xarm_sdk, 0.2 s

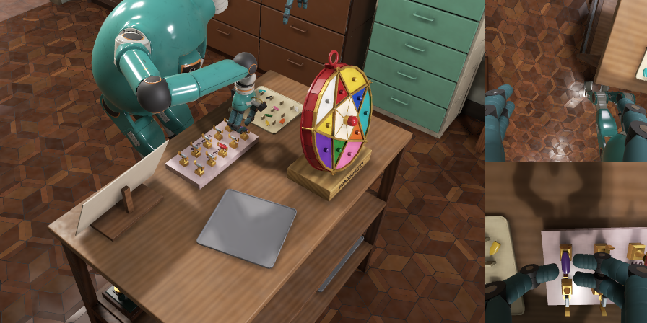R 455 -159 64, 1 0 -100, -12 -99 0, 15, tips 0 -17 130, 12 15 130, -12 15 131. L 362 379 211, 1 0 -100, 0 -100 0, 126, tips 0 75 145, 12 -74 147, -12 -74 147. Base. Camera 1063 -1255 1090, -35 64 -68, 87 50 2
right.set_servo_cartesian([454.7, -158.5, 64.0, -180.0, -0.5, -7.0])
right.set_gripper_position(99)
right.move_thumb(0.0, -16.6, 129.6)
right.move_index(11.5, 15.1, 130.5)
right.move_middle(-11.5, 15.3, 130.7)
left.set_servo_cartesian([361.8, 378.7, 210.8, 179.9, -0.5, 0.0])
left.set_gripper_position(850)
left.move_thumb(0.0, 75.1, 145.4)
left.move_index(11.5, -74.1, 146.5)
left.move_middle(-11.5, -74.1, 146.5)
base.move(0.0, 0.0, 0.0)

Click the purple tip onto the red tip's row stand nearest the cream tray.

right.set_servo_cartesian([456.0, -158.9, 66.0, -180.0, -0.5, -7.0])
right.set_gripper_position(40)
right.move_thumb(0.0, -11.1, 129.6)
right.move_index(11.5, 10.6, 130.5)
right.move_middle(-11.5, 10.8, 130.7)
left.set_servo_cartesian([361.8, 378.6, 210.8, 179.9, -0.5, 0.0])
